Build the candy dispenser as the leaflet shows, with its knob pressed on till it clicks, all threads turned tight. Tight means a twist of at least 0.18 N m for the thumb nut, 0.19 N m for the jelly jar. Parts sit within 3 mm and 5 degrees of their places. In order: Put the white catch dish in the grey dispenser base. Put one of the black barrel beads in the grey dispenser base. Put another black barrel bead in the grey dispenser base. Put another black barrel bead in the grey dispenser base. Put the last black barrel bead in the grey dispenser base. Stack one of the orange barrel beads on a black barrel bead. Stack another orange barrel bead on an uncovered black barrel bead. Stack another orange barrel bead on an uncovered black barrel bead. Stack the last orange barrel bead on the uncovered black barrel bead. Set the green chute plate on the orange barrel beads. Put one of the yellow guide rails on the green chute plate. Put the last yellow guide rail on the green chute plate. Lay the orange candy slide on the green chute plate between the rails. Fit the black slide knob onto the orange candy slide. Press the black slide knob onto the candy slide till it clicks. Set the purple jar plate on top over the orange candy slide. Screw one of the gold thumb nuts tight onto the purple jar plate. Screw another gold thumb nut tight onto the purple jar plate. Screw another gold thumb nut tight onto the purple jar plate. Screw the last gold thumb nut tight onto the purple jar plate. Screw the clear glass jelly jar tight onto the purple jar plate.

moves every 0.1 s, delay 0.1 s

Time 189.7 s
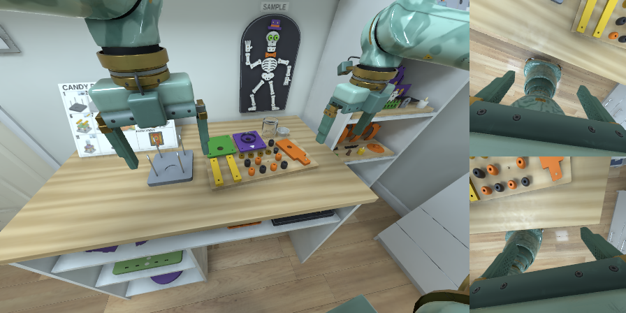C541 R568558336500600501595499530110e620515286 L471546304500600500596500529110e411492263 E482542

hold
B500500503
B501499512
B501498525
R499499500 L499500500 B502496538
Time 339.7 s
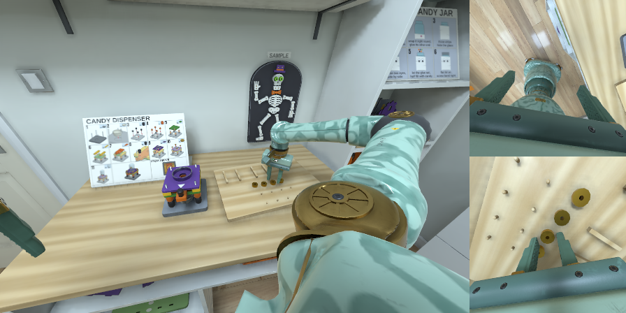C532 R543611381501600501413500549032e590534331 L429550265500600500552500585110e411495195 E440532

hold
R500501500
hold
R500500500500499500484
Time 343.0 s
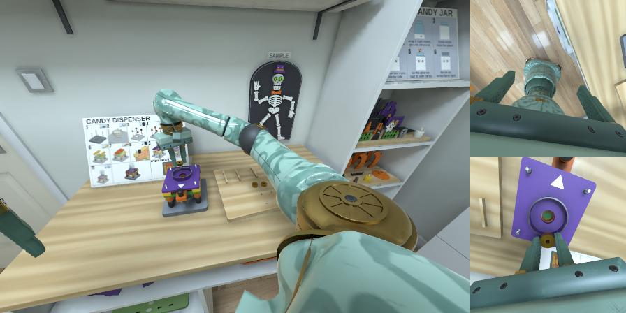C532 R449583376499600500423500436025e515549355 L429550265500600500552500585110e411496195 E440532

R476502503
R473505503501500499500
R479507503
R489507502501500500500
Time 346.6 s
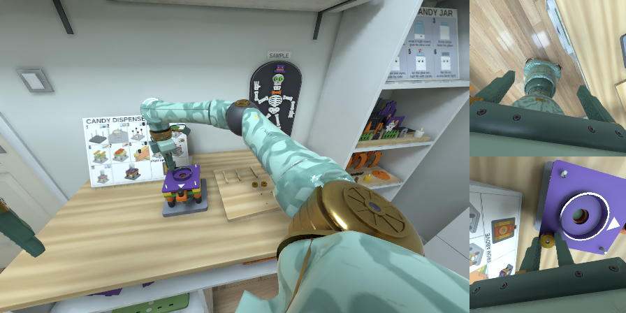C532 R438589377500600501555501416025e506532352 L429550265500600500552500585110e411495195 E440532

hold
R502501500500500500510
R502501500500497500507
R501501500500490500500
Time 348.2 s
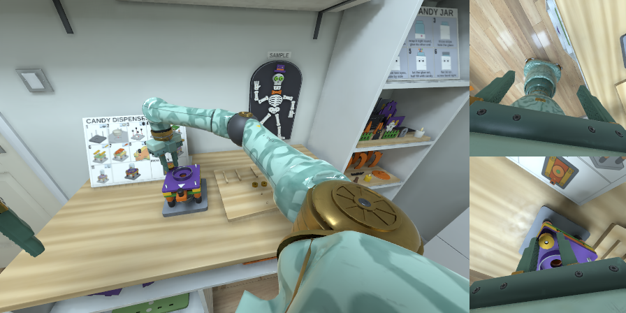C532 R439589378500600501543499590032e506541353 L429550265500600500552500585110e411495195 E440532

R500499500500442500500
R500500500500443500500e498505499
R500500500501442500500
R500499499501441500500
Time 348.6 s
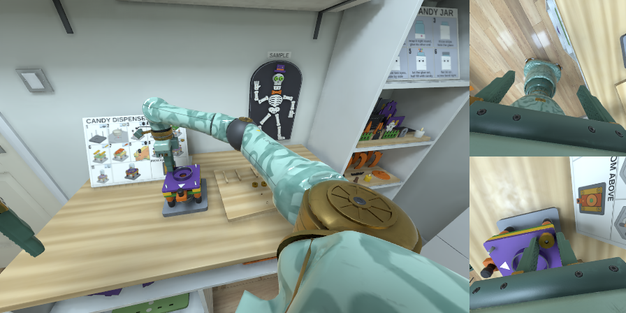C532 R439590378500600501453499588032e505544352 L429550265500600500552500585110e411495195 E440532

R500499499500442500500
R500499500500442500500
R500500500500442500500
R500500499501442500500
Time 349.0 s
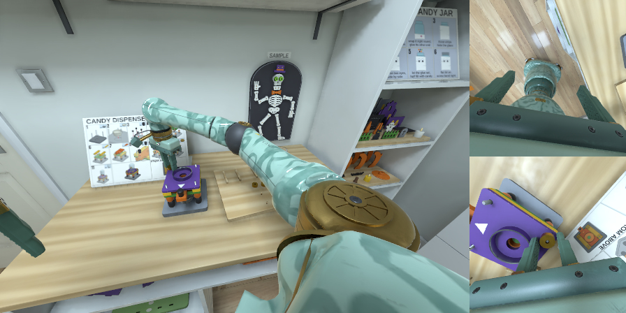C532 R439589378501600501406500534032e505548352 L429550265500600500552500585110e411495195 E440532

R500499499501442500500
R500499499500441500500
R500500499500442500500
R500500500500442500500
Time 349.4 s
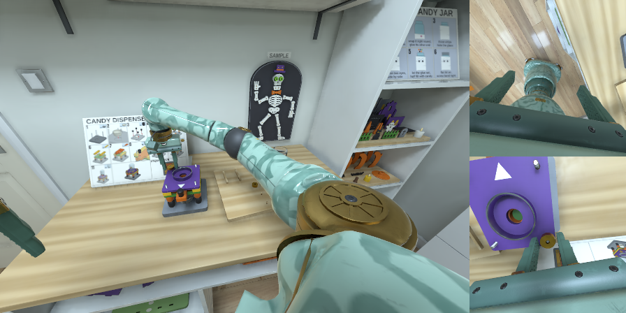C532 R438589378500600502417501444032e503552351 L429550265500600500552500585110e411495195 E440532

R500499499500442500500
R500499499500445501484
R501500499500463501500
R501499500501483500500
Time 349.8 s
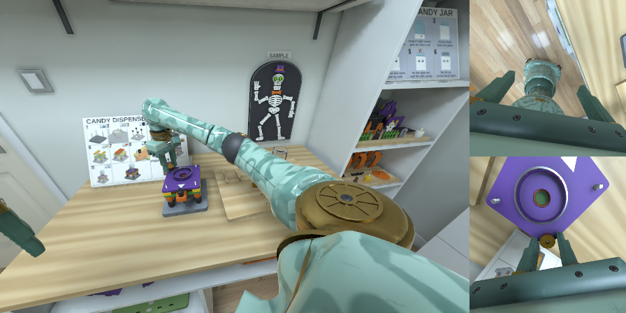C532 R438589378500600501470501404025e503555350 L429550265500600500552500585110e411495195 E440532

R501499500501497500500
R501499500500506500500
R501499500500525500500
R501500500500543500500
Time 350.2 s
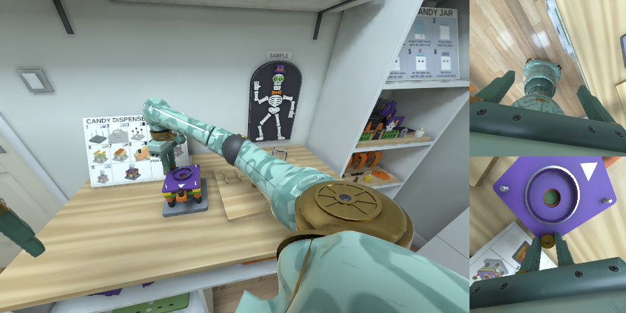C532 R438589378500600502471502404025e503555351 L429550265500600500552500585110e411495195 E440532

R501500500500552500500
R501500500500554500500
R501500500499554500500
R501500500499555500500
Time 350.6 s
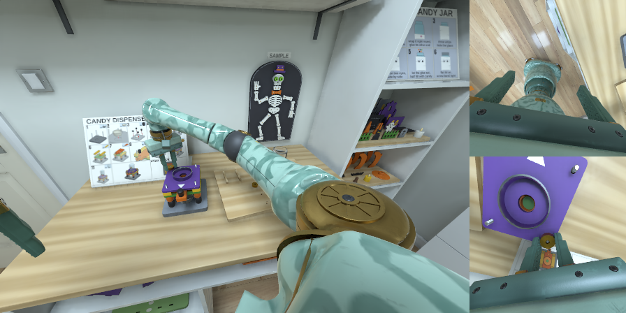C532 R438589378500600502414501449025e504551352 L429550265500600500552500585110e411496195 E440532

R501500501500555500500
R501500501500555500500
R501500501500554500500
R501500501500555500500
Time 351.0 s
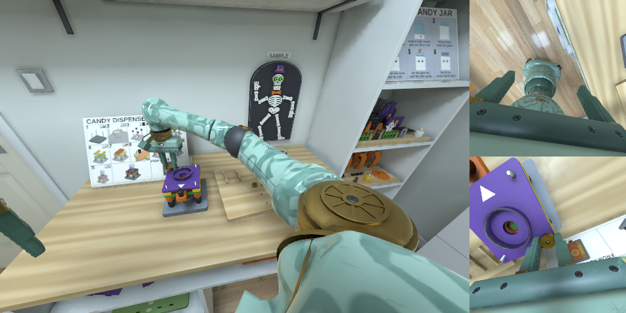C532 R439590378500600502403500525025e505548352 L429550265500600500552500585110e411496195 E440532

R501500501500554500500
R501500501500555500500
R501500501500554500500
R502500501500554500500e504489501
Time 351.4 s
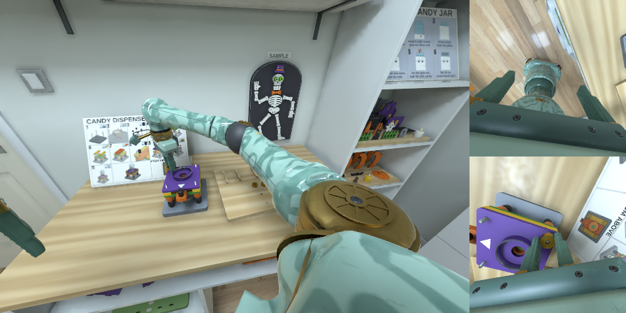C532 R439590378501600501448499585025e505545353 L429550265500600500552500585110e411496195 E440532

R502500501500555500500
R502500501500554500500
R501500500500555500500
R501500500500555500500
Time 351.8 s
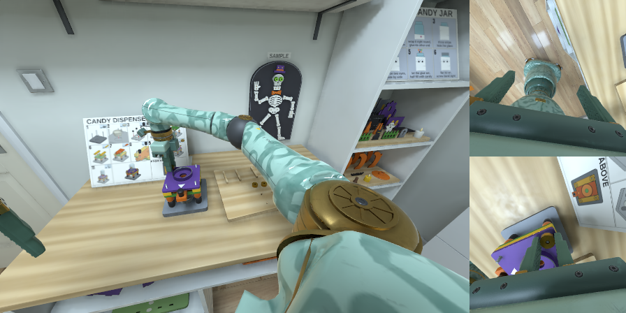C532 R439590378500600501532499595025e506541353 L429550265500600500552500585110e411496195 E440532

R501500500500555500500
R501500500500554500500
R501500500500554500500
R501500500500555500500
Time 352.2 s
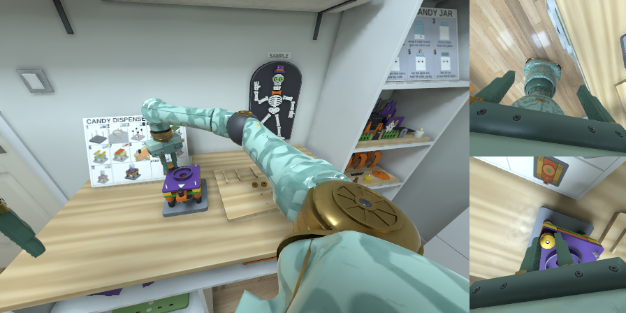C532 R439590378500600501585499553025e506538353 L429550265500600500552500585110e411496195 E440532

R501500500500554500500
R501500500500554500500
R501500500500554501500
R501500500500554501500e502488499
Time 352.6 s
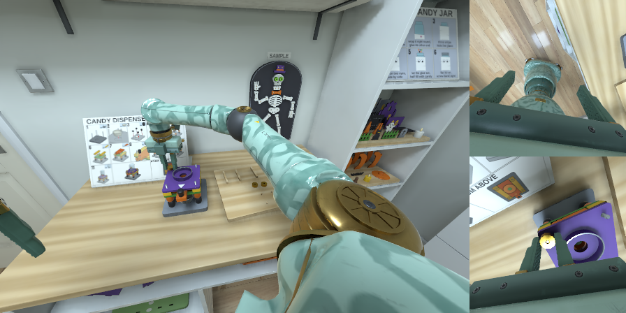C532 R439590378500600501597500478025e506535352 L429550265500600500552500585110e411496195 E440532

R501500500500554500500
R501500500500551500500
R501500500500533500500
hold
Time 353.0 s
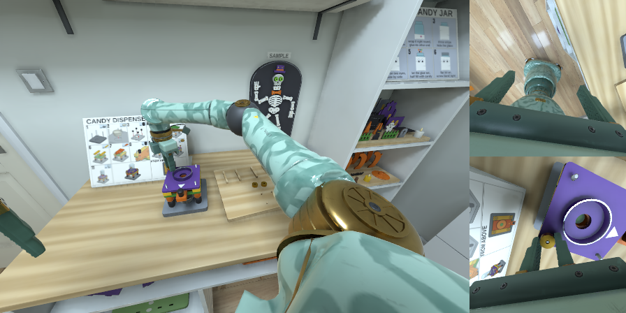C532 R438590378500600501558501418025e506531352 L429550265500600500552500585110e411496195 E440532

hold
hold
R502500500500496500510
R502500500500490500507
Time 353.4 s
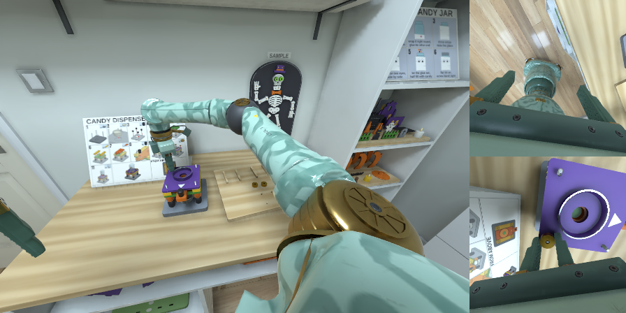C532 R439590378500600501555501416035e506531352 L429550265500600500552500585110e411496195 E440532

R501499499500471500500
R500499499500453500500
R501499499500444500500
R501499500500443500500
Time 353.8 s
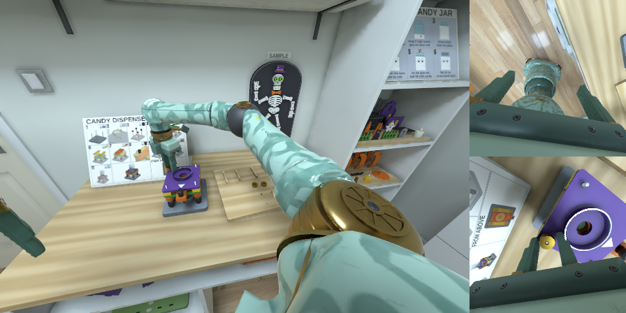C532 R439590378500600501591501459032e507534352 L429550265500600500552500585110e411496195 E440532

R501500500500441500500
R500500500501442500500
R500499500501442500500
R501499500500442500500
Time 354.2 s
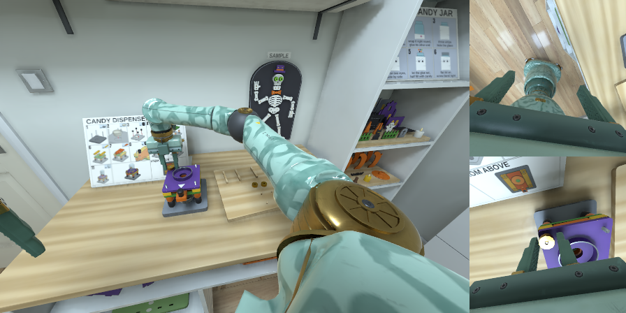C532 R439590378500600501592500539032e507538353 L429550265500600500552500585110e411496195 E440532

R501500500500442499500
R500500500500442500500
R500500499500442500500e499505500
R500500500500442500500
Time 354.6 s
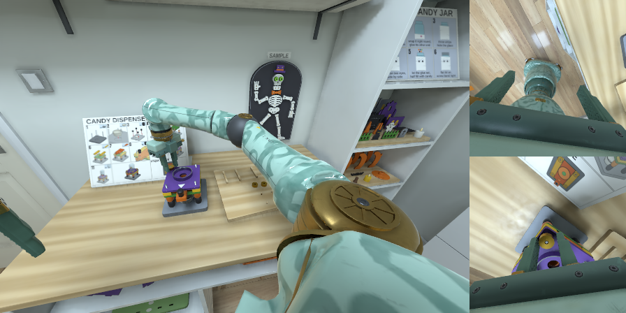C532 R439590378500600501522499597032e506541353 L429550265500600500552500585110e411495195 E440532

R500499500501442500500
R500499500501442500500
R500499500500442500500
R500499500500442500500
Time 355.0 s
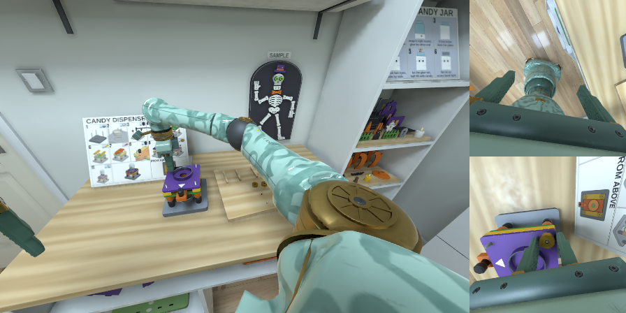C532 R439589378501600501452499588032e505545352 L429550265500600500552500585110e411495195 E440532

R500500499500442500500
R500500499501442500500
R500500500501442500500
R500500500500442500500
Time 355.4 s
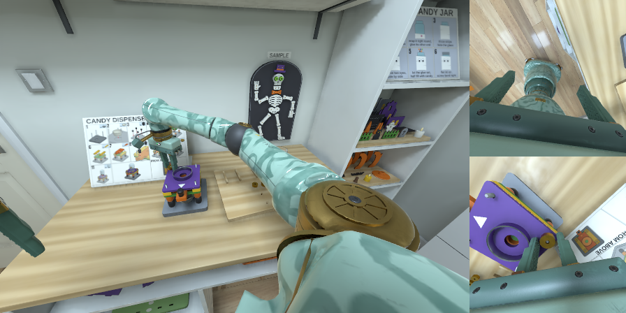C532 R439590378501600502403500524032e505548352 L429550265500600500552500585110e411495195 E440532

R500499499500443500500
R500499499500442500500
R500499499500442500500
R500500499500442500500e499506498
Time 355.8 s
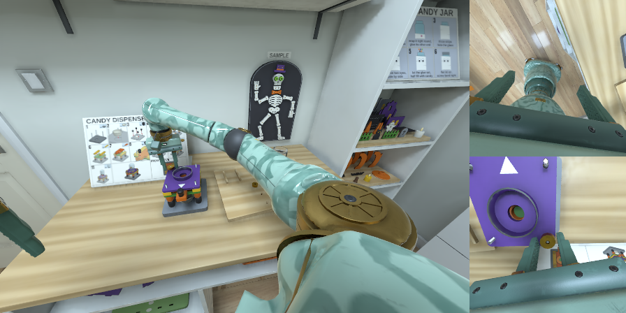C532 R439589378501600501417501444032e503552351 L429550265500600500552500585110e411495195 E440532

R500500499500442501500
R501499499501446501484
R501499499501463500500
R500500499500483500500
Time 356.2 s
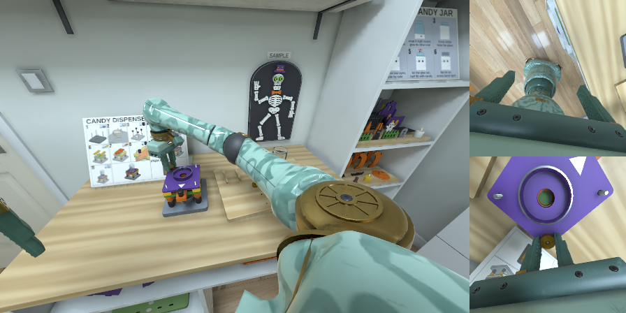C532 R439590378500600502474502403024e503555351 L429550265500600500552500585110e411495195 E440532

R500500499500497500500
R500500500500506500492
R500500500500525500500
R500500500500543500500
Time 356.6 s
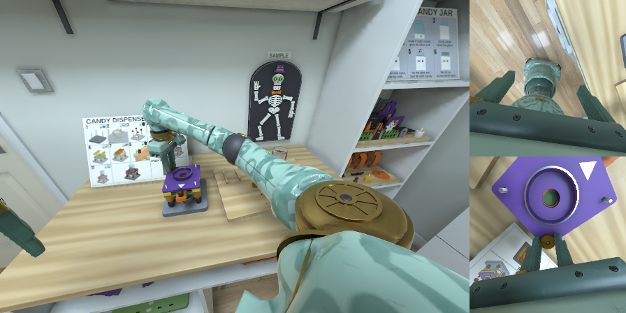C532 R438590378500600502456502410023e503554351 L429550265500600500552500585110e411495195 E440532

R500500500500552500500
R500500500500554500500
R500500501500555500500
R500500501499555500500
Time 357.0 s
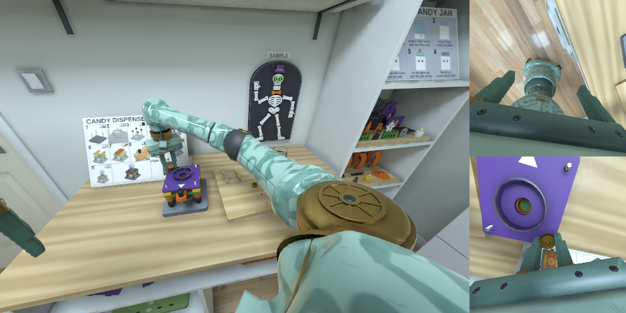C532 R438590378500600502410501457023e504551352 L429550265500600500552500585110e411496195 E440532

R501500501499555500500
R501500501500554500500
R501500501500555500500
R501500501500554500500
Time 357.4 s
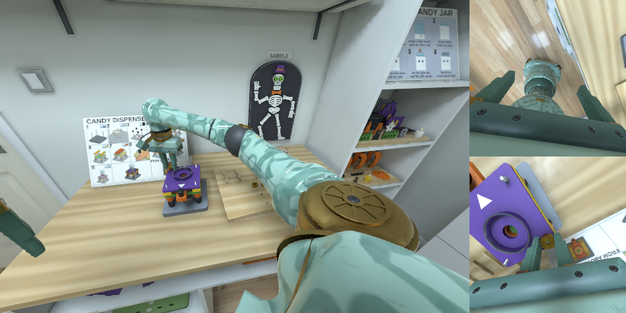C532 R439590378501600501406500534023e505548352 L429550265500600500552500585110e411495195 E440532

R501500501500554500500
R501500501500555500500
R502500501500555500500
R502500501500555500500
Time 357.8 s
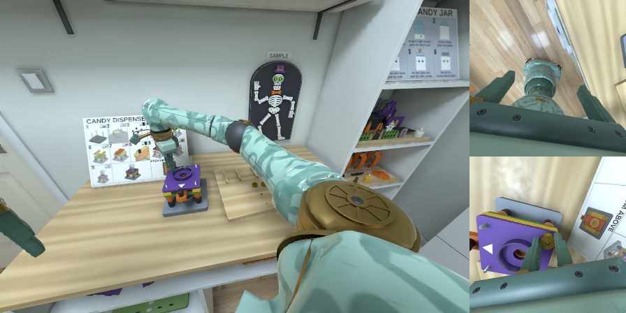C532 R439590378500600501457499590023e506545353 L429550265500600500552500585110e411495195 E440532

R502500501500554500500
R502500500500555500500
R502500500500555500500
R502500500500554500500
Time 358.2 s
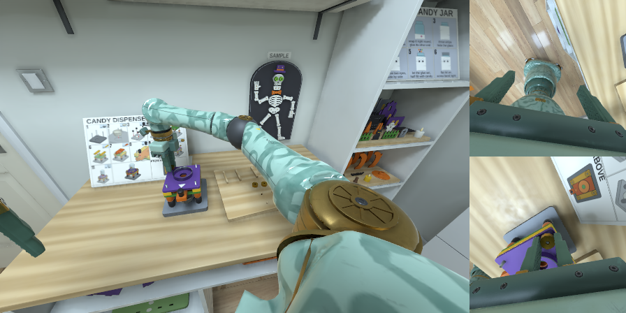C532 R439590378500600501533499594023e506542353 L429550265500600500552500585110e411495195 E440532

R502500500500554500500
R502500500500554500500e501489500
R502500499500554500500
R502500499499554500500
